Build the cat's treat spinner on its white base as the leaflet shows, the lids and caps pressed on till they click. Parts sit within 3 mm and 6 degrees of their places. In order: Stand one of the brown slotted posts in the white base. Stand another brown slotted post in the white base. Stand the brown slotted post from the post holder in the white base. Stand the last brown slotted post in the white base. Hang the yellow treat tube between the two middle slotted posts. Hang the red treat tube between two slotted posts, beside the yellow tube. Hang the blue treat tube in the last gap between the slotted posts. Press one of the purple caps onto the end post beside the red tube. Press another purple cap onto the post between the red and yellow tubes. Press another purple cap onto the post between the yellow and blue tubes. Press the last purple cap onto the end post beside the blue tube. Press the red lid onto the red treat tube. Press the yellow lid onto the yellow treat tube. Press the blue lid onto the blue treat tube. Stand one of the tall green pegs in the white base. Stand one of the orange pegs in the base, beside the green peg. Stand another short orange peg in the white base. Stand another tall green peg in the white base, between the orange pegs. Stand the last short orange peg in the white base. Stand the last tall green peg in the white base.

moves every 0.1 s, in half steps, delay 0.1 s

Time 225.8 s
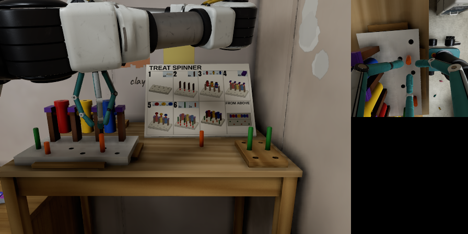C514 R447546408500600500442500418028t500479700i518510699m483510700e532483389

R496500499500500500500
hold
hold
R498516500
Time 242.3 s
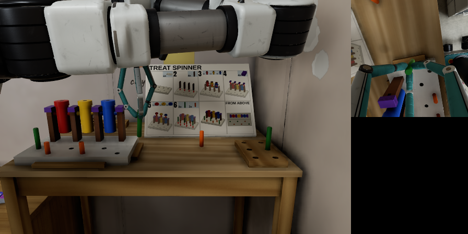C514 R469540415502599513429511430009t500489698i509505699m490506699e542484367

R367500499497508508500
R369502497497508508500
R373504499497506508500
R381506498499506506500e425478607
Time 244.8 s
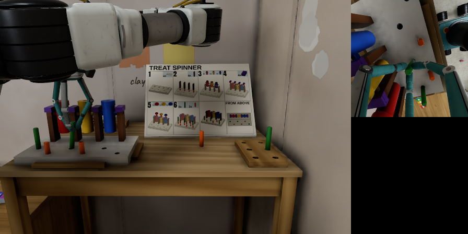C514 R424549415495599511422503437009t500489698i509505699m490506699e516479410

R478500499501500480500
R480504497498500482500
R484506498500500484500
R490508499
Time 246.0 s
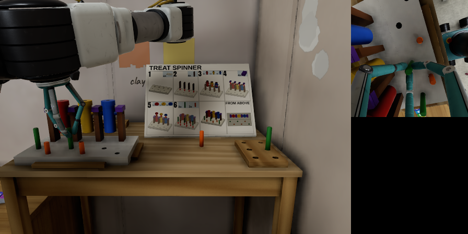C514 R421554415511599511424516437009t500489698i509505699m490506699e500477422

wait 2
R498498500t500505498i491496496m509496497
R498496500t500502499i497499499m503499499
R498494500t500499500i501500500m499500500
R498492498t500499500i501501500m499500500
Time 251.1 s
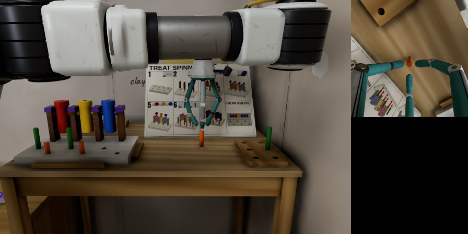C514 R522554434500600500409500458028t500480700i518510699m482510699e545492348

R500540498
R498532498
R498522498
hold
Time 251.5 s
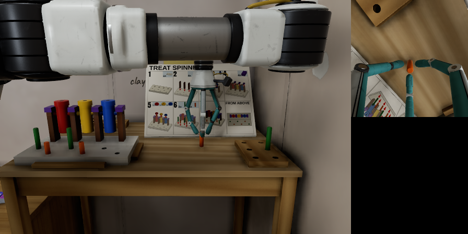C514 R522562434500600500409500458028t500480700i518510699m482510699e545493348

R498502498
hold
hold
Rt500505500i496498500m504498500
Ri491495500m509495500
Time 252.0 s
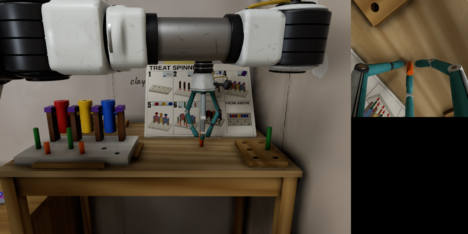C514 R523563434500600500409500458028t500480700i518510699m482510699e545493348

Rt500505500
Rt500505500i497498500m504498500
Rt500501500
Rt500504498i495497498m505497498
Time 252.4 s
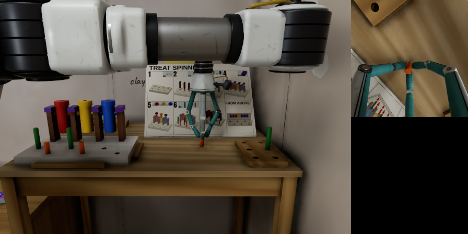C514 R523563434500600500409500458013t500486700i510506699m490506699e545493348

Rt500507497i490494496m511493495
Rt500506498i491495497m510493496
Rt500506498
hold
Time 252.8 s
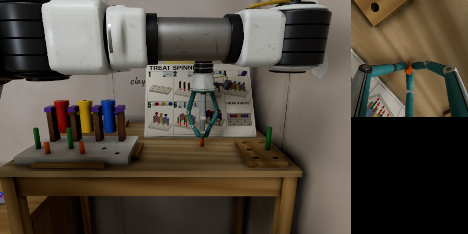C514 R523563434500600500409500458010t500487699i509505699m491505699e545493348

Ri492496497
Ri491496497
Rt500507498
Rm510494496
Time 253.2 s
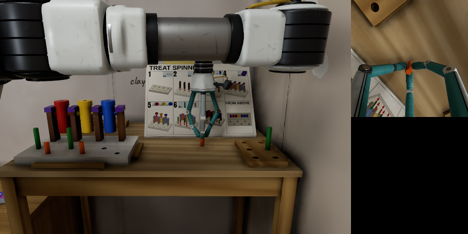C514 R523563434500600500409500458010t500487699i509505699m491505699e545493348

R496494499i491495497
R496486499i490495496
R496476497i490494496m511493496
R494466497500500498500t500508498
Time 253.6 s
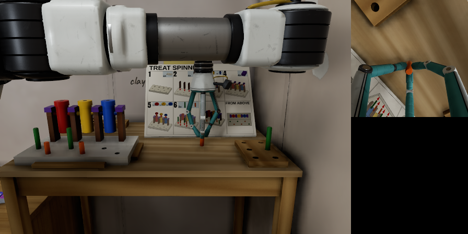C514 R522562434500600500409500458010t500488699i509505699m491505699e545493348

R489460494t500508497i489494496m512493495
R476454495
R465452491499500496500
R451452488i488494495
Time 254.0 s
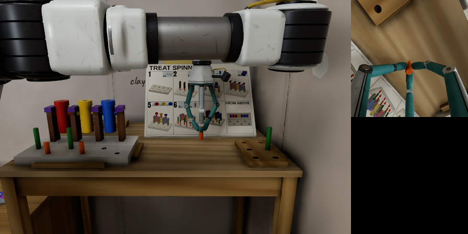C514 R520555434501600500409501458009t500488698i509505699m491505699e545492349

R440452484499500496500m512492494
R428454480499500496500e500488518
R418454479499500496500e499486526
R408456478501500494500e496482534
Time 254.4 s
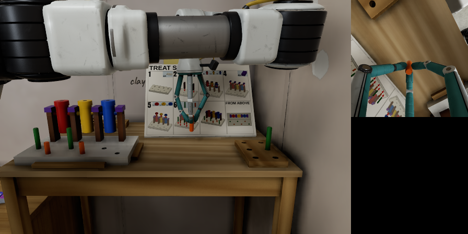C514 R510547431504600500409503458009t500488698i509505698m491505698e545490353

R398460475499500494500e495482542
R389462473499500494500
R381466470499500494500
R377472470
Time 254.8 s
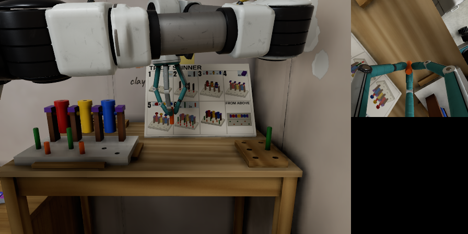C514 R494541427507600500409507458009t500487698i509505698m491505698e544487360

R377478470499500496500
R377486470499500496500
R375496469499500494500e454472601
R375506469499500494500e444472606
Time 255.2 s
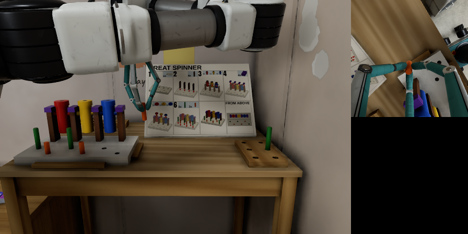C514 R470537422512599500410511458009t500487698i509505698m491505698e536481382

R381520468499500494500e438478603
R393538472499500496500e435490594
R416552477499500496500
R442560484
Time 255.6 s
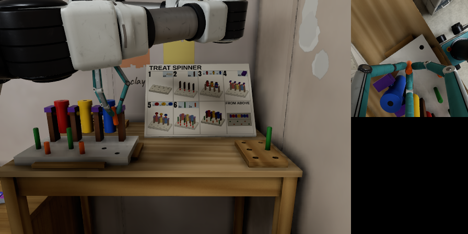C514 R452540417516599500410514458009t500487698i509505698m491505698e526478397

R465556489500500498500
R483548492
R492532497
R496516497
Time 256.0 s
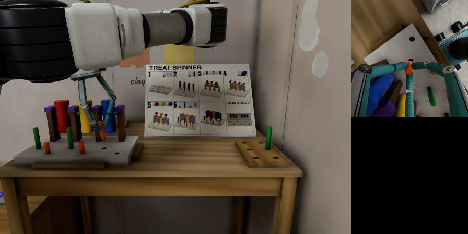C514 R444551415518598499411516458009t500487698i509505698m491505698e519481407

hold
hold
hold
R498500500
R496506499500500498500
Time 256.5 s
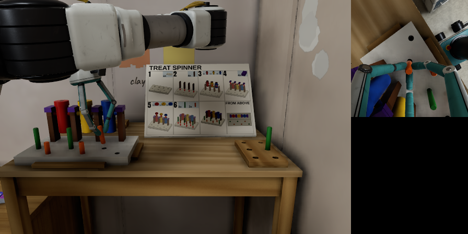C514 R444553415517598499411516458009t500487698i509505698m491505698e519482406

R496510497501500496500
R496512497501500494500
R498510498499500494500
R498510498
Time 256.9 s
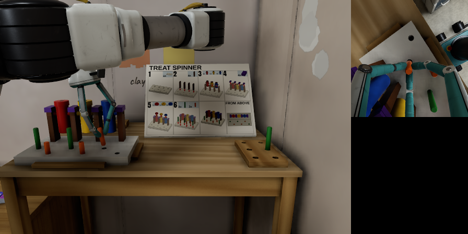C514 R444555415520598499411518458009t500487698i509505698m491505698e518482408

R496510497
R494506497
R492502499
R500500498501500510500
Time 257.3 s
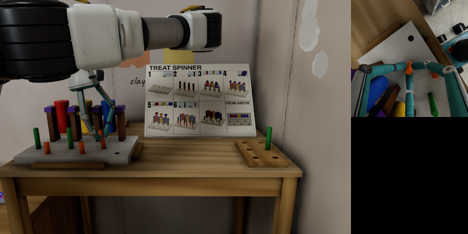C514 R444557415521598499411518458009t500487698i509505698m491505698e517483409

R508500499501500520500
R517500496503500527500
R517504496501500526500
R508508497
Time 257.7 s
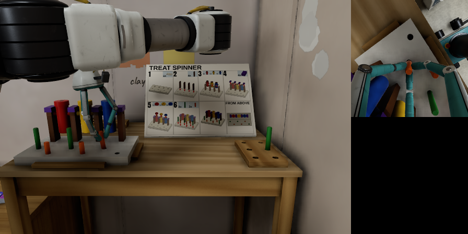C514 R445557415511599499410510458009t500487698i509505698m491505698e524485402

R502510498501500508500
R496510499
R496512499500500500500
R498512500
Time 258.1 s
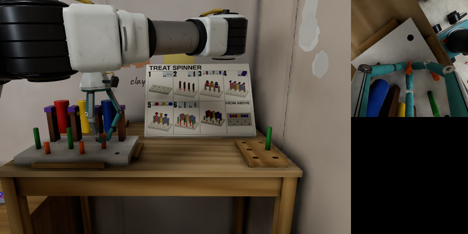C514 R446559415504600500409503458009t500487698i509505698m491505698e529488395

R498512500
R498512498
hold
hold
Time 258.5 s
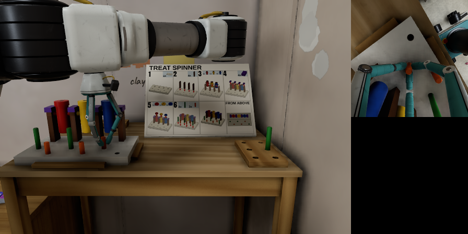C514 R446562415504600499409503458009t500487698i509505698m491505698e529490396

hold
R498498498t500505499i492496497m508495497
R498496498t500501500i498499500m502499500
R498494500t500499500i501500500m499500500
R498494500t500499500i501501500m499501500
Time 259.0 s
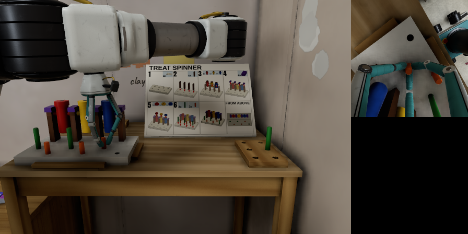C514 R446562415504600499409503458010t500487699i509505698m491505699e529490396

R498492500t500498499i502501499m499501499
R496488497t500498500i502501500m498501500
R496478497t500495500i506503500m495503500
R496468497t500496501i506503501m494503501
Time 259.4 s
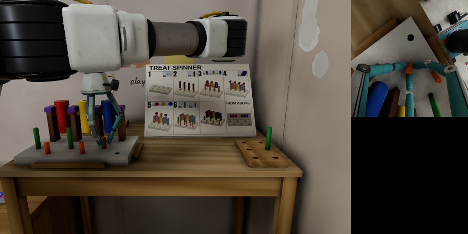C514 R446561415504600499409503458015t500484698i511506698m489506698e529489396

R498458498i505503501m495503501e508480489
R498454498t500499501e503476490
R498464498
Rt500499500
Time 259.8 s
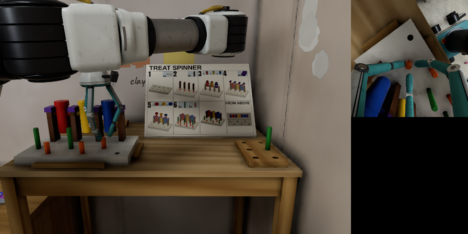C514 R446553415504600499409503458027t500480700i517510699m483510700e529485395

hold
hold
hold
R506484499
R518468498
